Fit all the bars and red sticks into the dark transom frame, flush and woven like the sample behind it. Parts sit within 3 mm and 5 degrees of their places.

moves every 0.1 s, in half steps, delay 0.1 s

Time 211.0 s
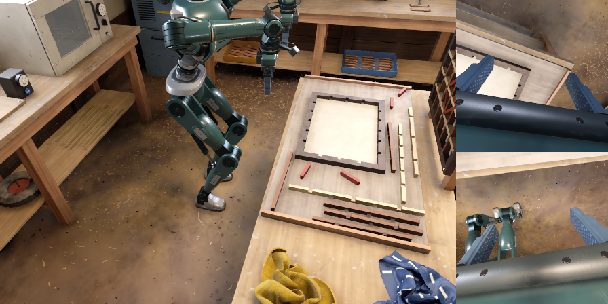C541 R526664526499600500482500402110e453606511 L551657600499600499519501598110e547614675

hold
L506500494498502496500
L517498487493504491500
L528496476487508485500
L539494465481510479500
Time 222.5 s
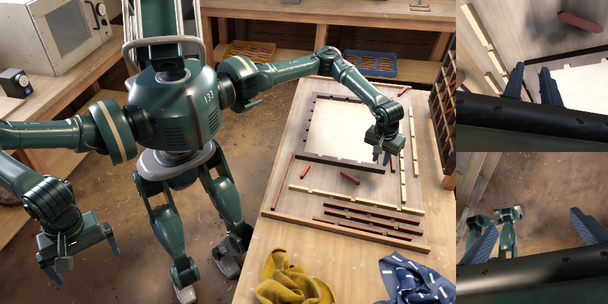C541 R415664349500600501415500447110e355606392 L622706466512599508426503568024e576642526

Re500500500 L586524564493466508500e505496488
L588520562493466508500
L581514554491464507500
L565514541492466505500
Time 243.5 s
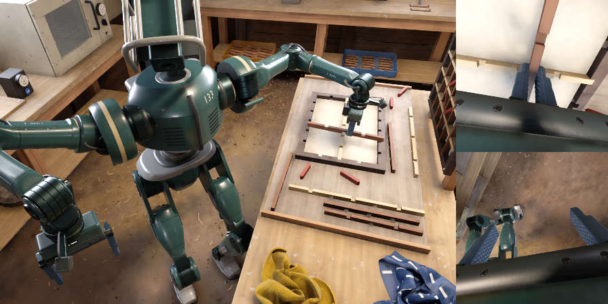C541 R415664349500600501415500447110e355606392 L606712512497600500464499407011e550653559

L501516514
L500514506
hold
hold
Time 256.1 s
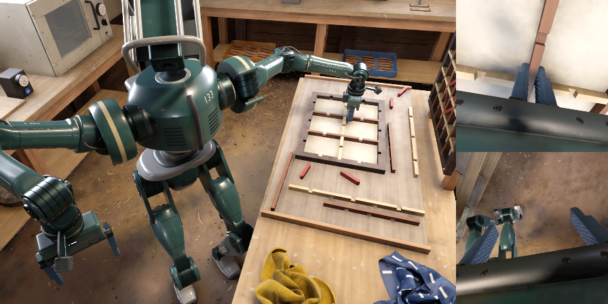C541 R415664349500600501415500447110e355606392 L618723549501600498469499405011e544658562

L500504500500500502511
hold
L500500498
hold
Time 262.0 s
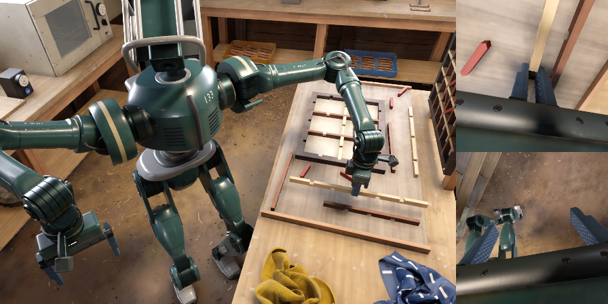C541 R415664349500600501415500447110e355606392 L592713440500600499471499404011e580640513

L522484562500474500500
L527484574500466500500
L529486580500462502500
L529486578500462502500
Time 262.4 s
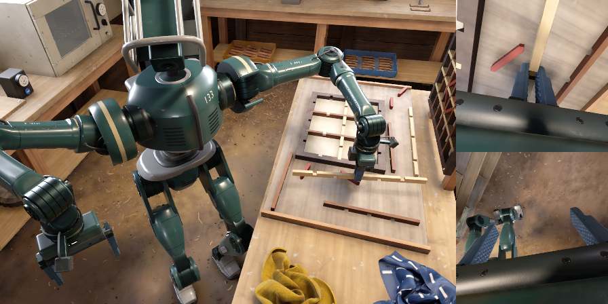C541 R415664349500600501415500447110e355606392 L598710455499600499493499400011e576642526

L529488578502464500500
L529490580502464500500
L529492580500462500500
L529494580500462500500
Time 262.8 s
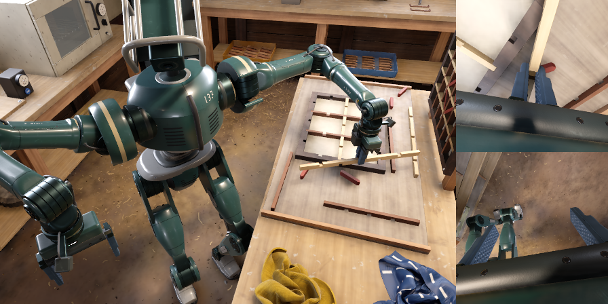C541 R415664349500600501415500447110e355606392 L604708472499600499521499402011e569645539

L529496578502464500500e467520544
L529498578502464500500e469524538
L529500578500462500500
L529502580500462500500
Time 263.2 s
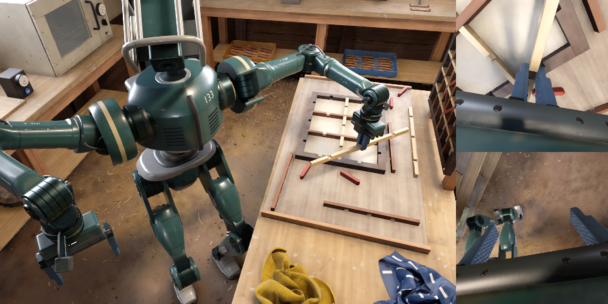C541 R415664349500600501415500447110e355606392 L610707489499600499546499411011e563650548

L529504580500464500500
L529506578500464500500
L531508578500462500500
L531510580500462500500e481512517
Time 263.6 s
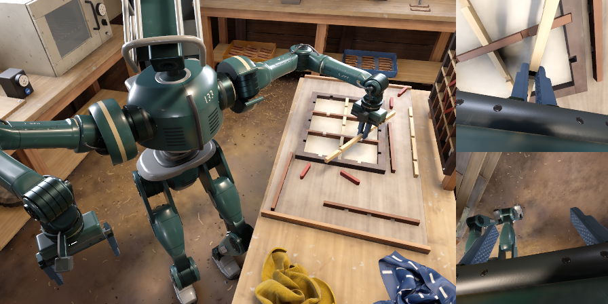C541 R415664349500600501415500447110e355606392 L616708506499600498569499428011e557651553

L529512580500464500500e485512513
L527514578500464500500e489510509
L524514566500464500500e494504506
L520516554500464500500e498504502
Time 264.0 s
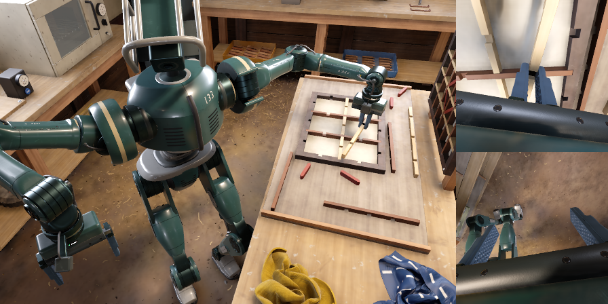C541 R415664349500600501415500447110e355606392 L622711522499600497586499449011e554653556

L514516537502470500500e496504502
L508516523502478500500
L505514510500488498500
L502512502
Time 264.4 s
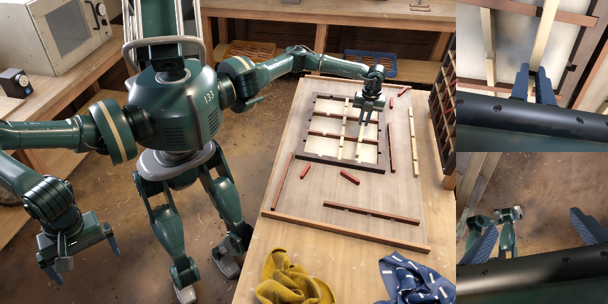C541 R415664349500600501415500447110e355606392 L624715528499600497593500464011e554654556

hold
hold
hold
L500504500500496500500
L500508500500490502500
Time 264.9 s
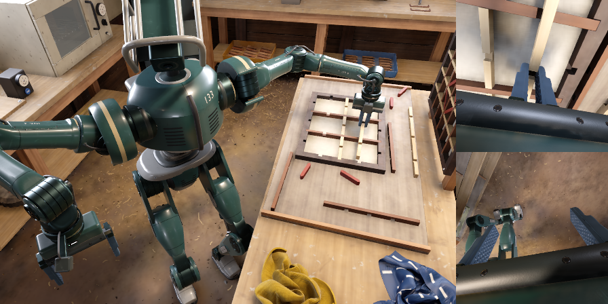C541 R415664349500600501415500447110e355606392 L624715528500600497593499464011e554654556

L500508500
L500508500
L498508500
L500508500
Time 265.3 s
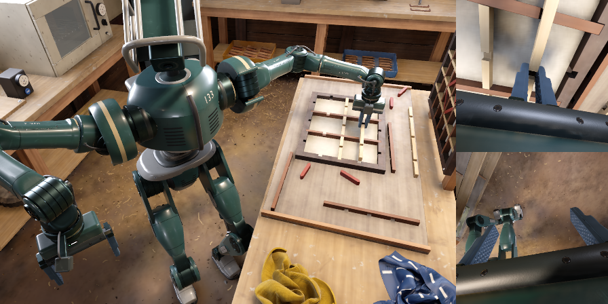C541 R415664349500600501415500447110e355606392 L624717528499600497595500468011e554654555

L500508500
L502508502498500500500
L500510502
L500512502
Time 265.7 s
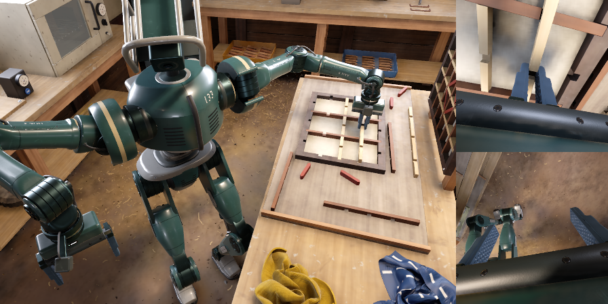C541 R415664349500600501415500447110e355606392 L624719528499600497595500469011e554654555

L500512500
L500514498502500498500
L500514498504500498500
L500514498
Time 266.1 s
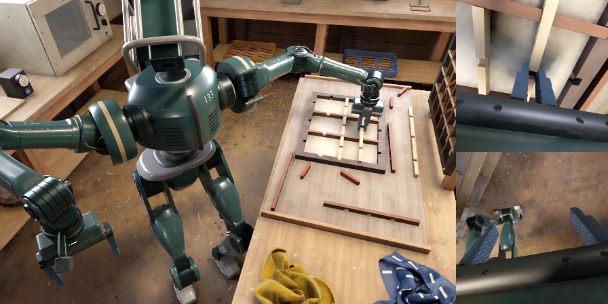C541 R415664349500600501415500447110e355606392 L624721528500600497595500469011e554654555

hold
hold
hold
L500504500502500500511
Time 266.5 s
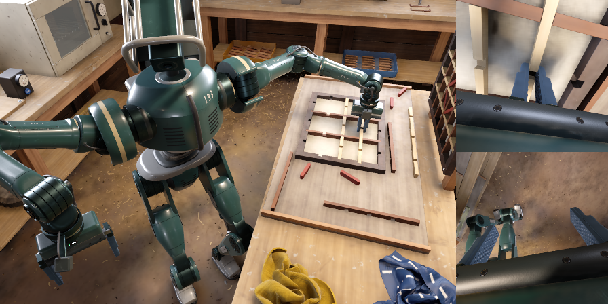C541 R415664349500600501415500447110e355606392 L624723528500600499595500469011e555654555

hold
hold
hold
L500490500
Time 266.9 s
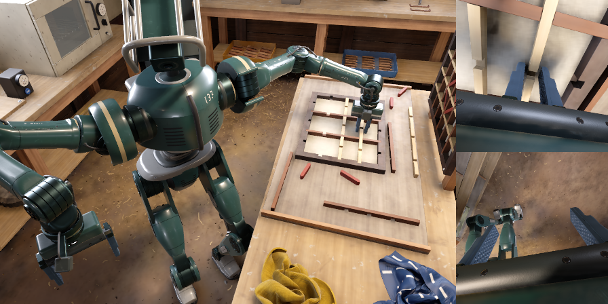C541 R415664349500600501415500447110e355606392 L624723528500600499595500469022e555654555

L500472500e494508504
L500450500e492506505
L500430500
L500428500
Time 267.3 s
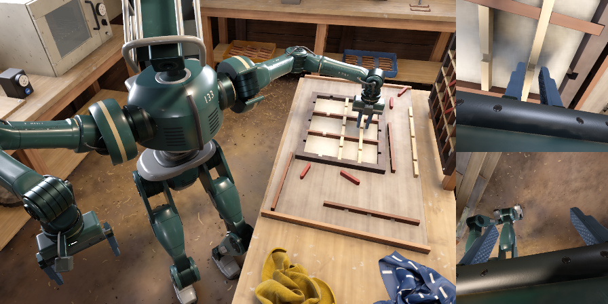C541 R415664349500600501415500447110e355606392 L624713528500600499595500469022e554654556

L500440500
L500462500
L500484500
hold
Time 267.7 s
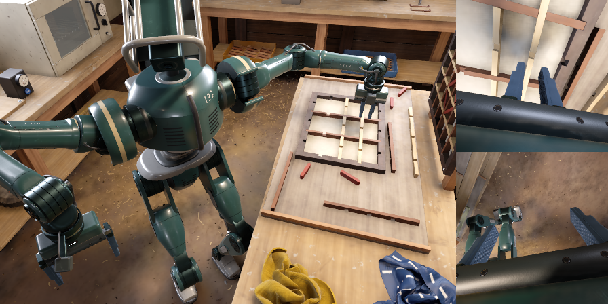C541 R415664349500600501415500447110e355606392 L624705528500600499595500468022e554653556

hold
B498502500
B494507500
B488515500
B482522500
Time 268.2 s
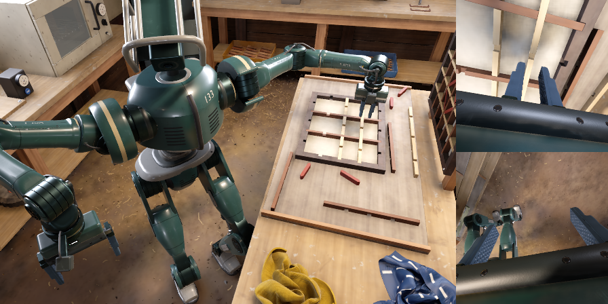C541 R416664351500600501415500447110e356606396 L624704530500600499595500468022e555653560

L502502502 B477528499
B473532499
B472533499
B472533500
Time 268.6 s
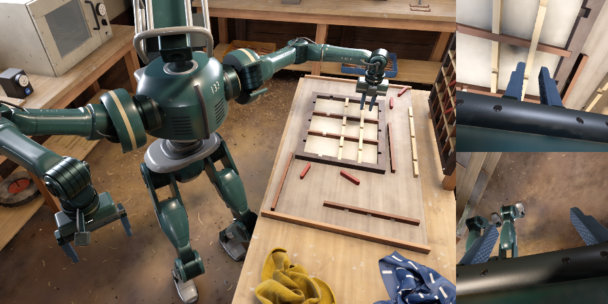C541 R420664366500600501415500447110e361606412 L629705545500600499595500468022e561653575

B475531499
B478526499
B483520500
B489513500
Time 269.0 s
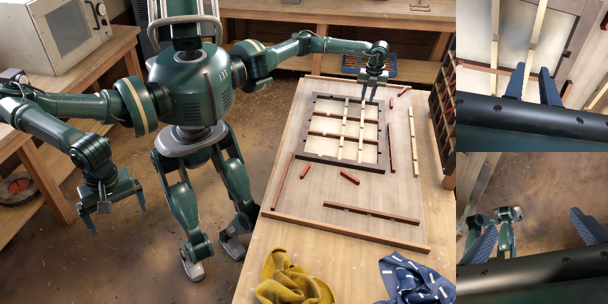C541 R425663382500600501415500447110e365606426 L635705560500600499595500468022e565653589

hold
hold
hold
hold
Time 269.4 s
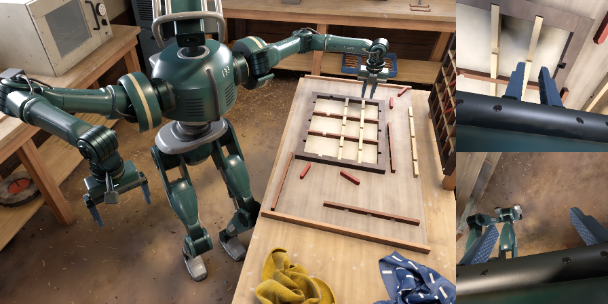C541 R426664384500600501415500447110e366606428 L636705562500600499595500468022e566653591

hold
hold
hold
L507500490500500500509
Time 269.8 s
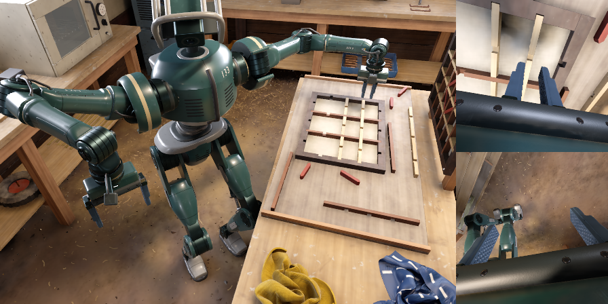C541 R426664384500600501415500447110e366606428 L636705562500600499595500468022e566653591

L513500479
L523504461
L532506446
L543510425498500494500
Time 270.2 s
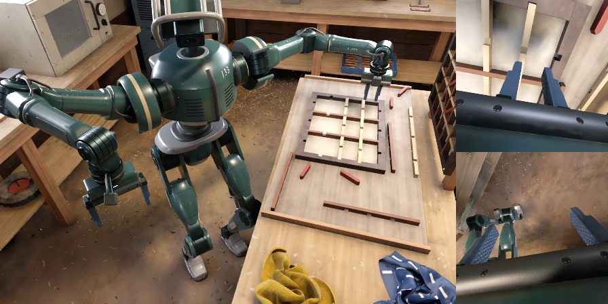C541 R426664384500600501415500447110e366606428 L640705555500600499595500468031e572650586

L550514409495500488500
L555516402493500480500
L557516402492500473500
L557516402492500475500
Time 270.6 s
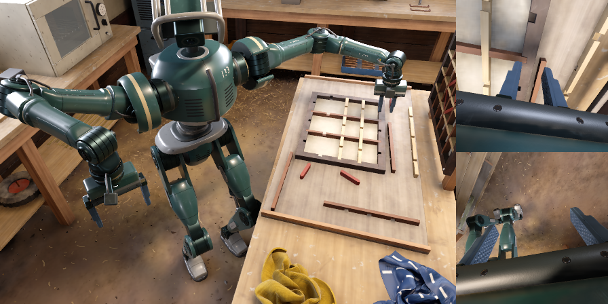C541 R426664384500600501415500447110e366606428 L650708537510599496594489468031e579647578

L557516406493500481500
L558516414
Re500500500 L555516430e541480405
L552512447
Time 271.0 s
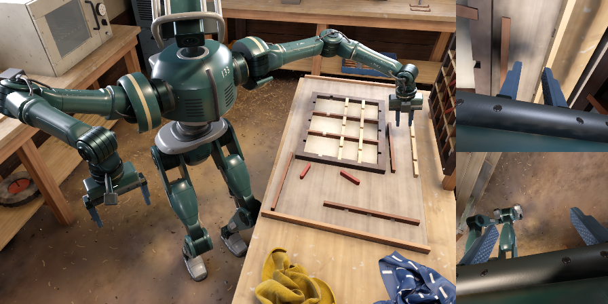C541 R426664384500600501415500447110e366606428 L663712516520598493593479469031e589642558

L547506463
L527506480
hold
hold
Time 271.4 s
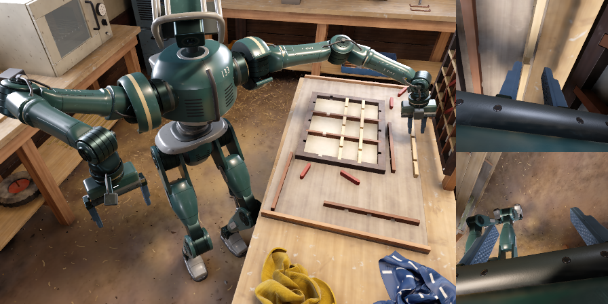C541 R426664384500600501415500447110e366606428 L670713511521598493593478469031e592642546

hold
L500512500
L500526500
L500536500
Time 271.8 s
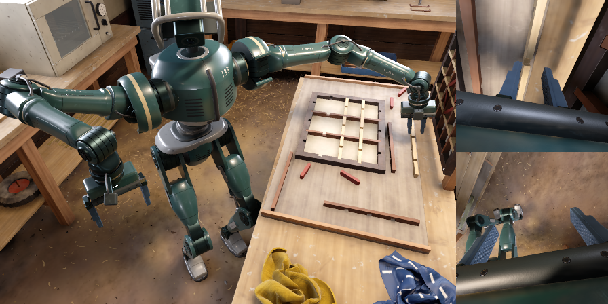C541 R426664384500600501415500447110e366606428 L670716511521598492592478469031e592643546

L500538502
L500532502
L500524500
L500512498
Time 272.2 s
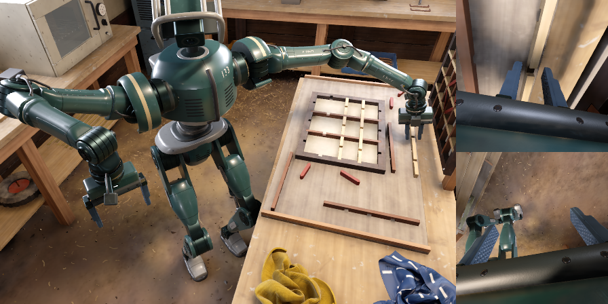C541 R426664384500600501415500447110e366606428 L670722512521597492592478469031e592646544

hold
hold
L500502500500500500469
hold
hold
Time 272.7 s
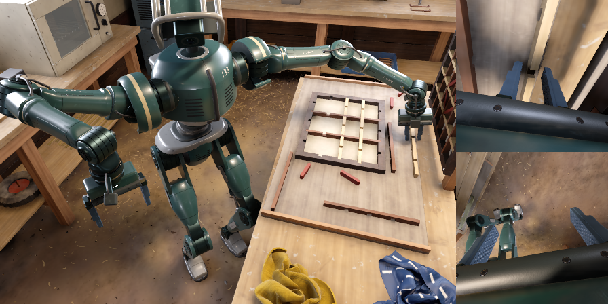C541 R426664384500600501415500447110e366606428 L670723511521597492592478469023e592646543

hold
hold
hold
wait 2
L500482500
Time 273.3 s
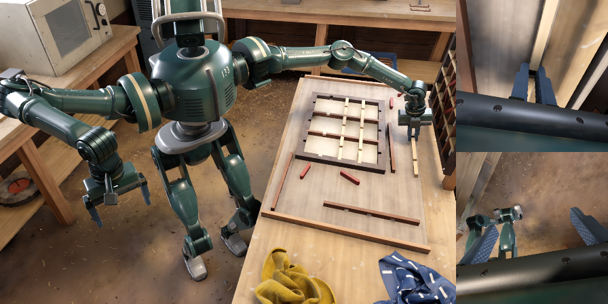C541 R426664384500600501415500447110e366606428 L670723511521597492592478469011e592646544

L498464502
L490454503
L480454507
L465464512
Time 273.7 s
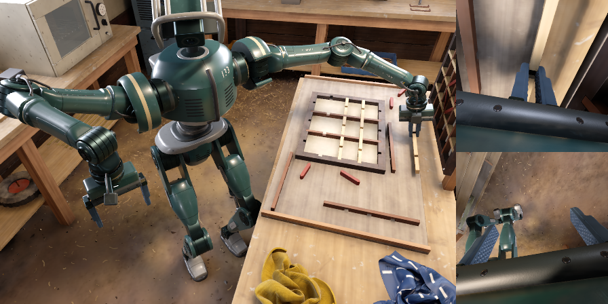C541 R426664384500600501415500447110e366606428 L668715512521597492592478469011e591642550

L447474518
L426480525
L414482528498500500500
L408484532
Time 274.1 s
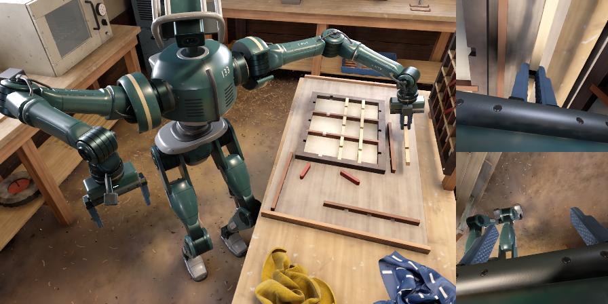C541 R426664384500600501415500447110e366606428 L656710516521597493592477469011e584644569

L403486534500500502500
L401490533501500508500e447534569
L400494533503498514500e452530555
L400500533504494522500e461524539
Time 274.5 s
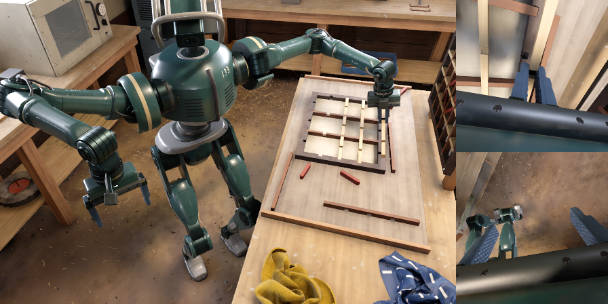C541 R426664384500600501415500447110e366606428 L638707523520598492593478469011e575649581

L399502535506494528500e466516532
L399504535506494526500e462516533
L397506535505496520500e453516537
L399512535503498512500e441520542
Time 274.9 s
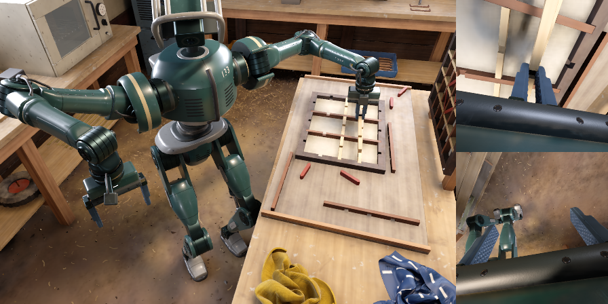C541 R426664384500600501415500447110e366606428 L614708531503600497596496473011e564655592

L406514532e435518542
L418516526e437514538
L434516522
L455518517
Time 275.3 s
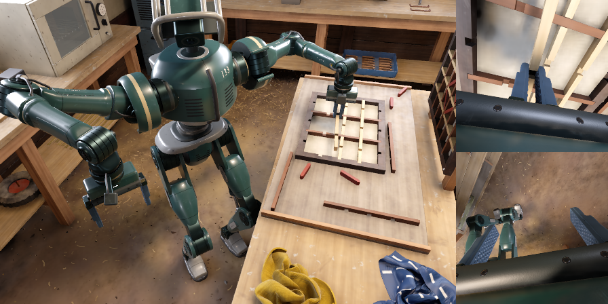C541 R426664384500600501415500447110e366606428 L596710537500600498597499474011e551658600

L471520510
L488518505
L496512502
L500506500
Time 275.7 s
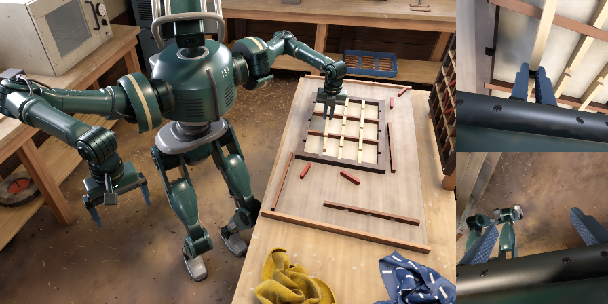C541 R426664384500600501415500447110e366606428 L591714539500600498596500474011e547658602

hold
hold
L500506500500506502500
L498510498500512502500
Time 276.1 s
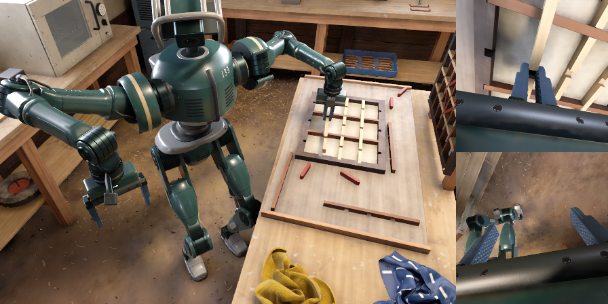C541 R426664384500600501415500447110e366606428 L591715539499600498596500473011e548658602

L498510498
L500508500
L500508500
L500508500e500506498
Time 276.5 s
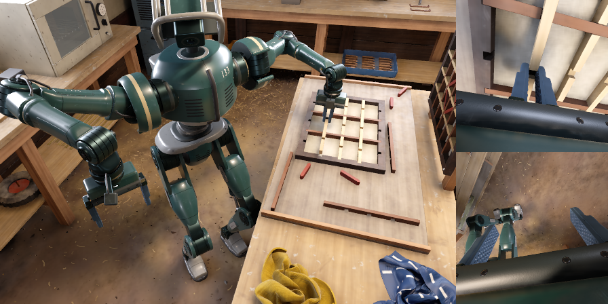C541 R426664384500600501415500447110e366606428 L590717539498600498595501469011e548658601

L502508502e498508498
L502508504
L500510502
L500510500
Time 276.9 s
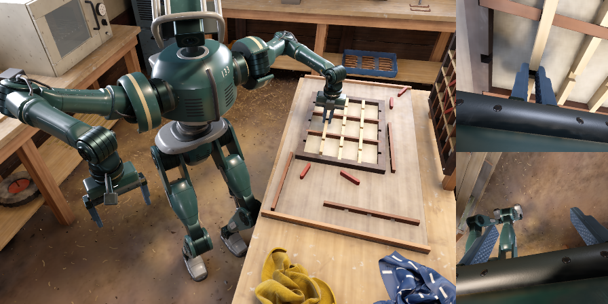C541 R426664384500600501415500447110e366606428 L591719539498600498595501469011e548658601

L500512500500500500500
L500514500502500500500
L500516500502500500500
L500516500502500500500
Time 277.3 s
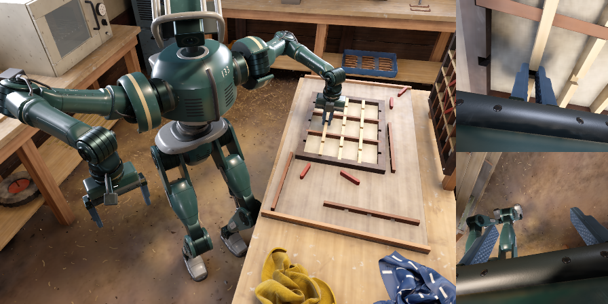C541 R426664384500600501415500447110e366606428 L590721539499600499595501469011e549658601

hold
L498504500
hold
hold
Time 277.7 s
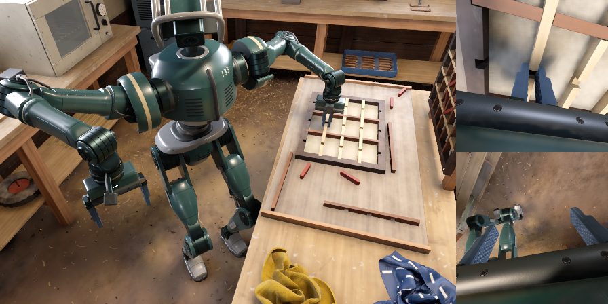C541 R426664384500600501415500447110e366606428 L591723539499600499595501469011e549658601

L498504500502500500511
hold
hold
hold
L500488500
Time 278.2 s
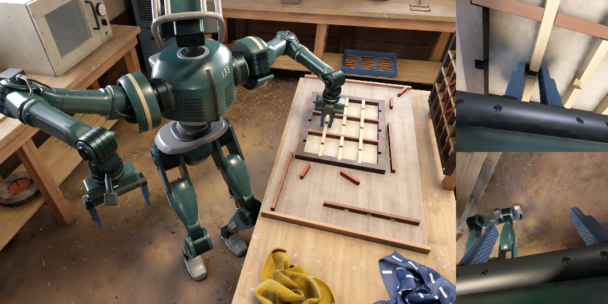C541 R426664384500600501415500447110e366606428 L590723539499600500595501469022e549658601

L502472500
L506458496e502500500
L515454491e512500495
L531456482e531498484
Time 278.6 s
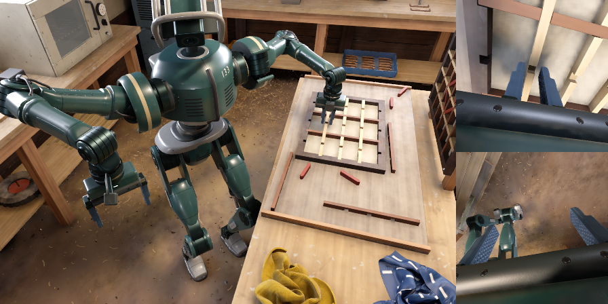C541 R426664384500600501415500447110e366606428 L591717539499600500595501469022e550658600

L550466471e550494473
L565476460e567488460
L575482453e576482449
L582484447500498498500
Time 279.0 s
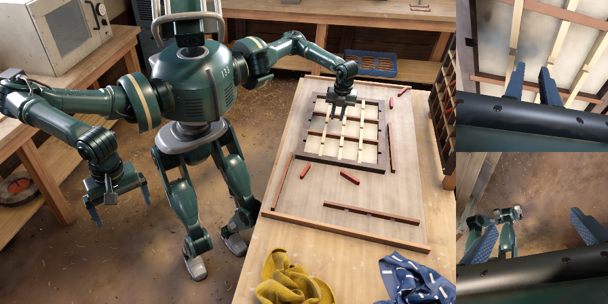C541 R426664384500600501415500447110e366606428 L602710532499600500595501469022e563655593

L582490447498494498500
L584498446498494498500
L590504446
L596510446
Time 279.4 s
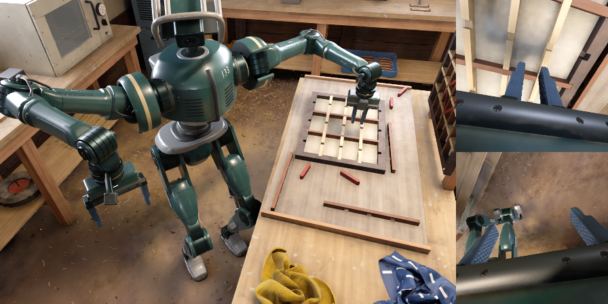C541 R426664384500600501415500447110e366606428 L620708520499600499596501472022e578648579

L598516449
L593522454
L591524462
L570520473
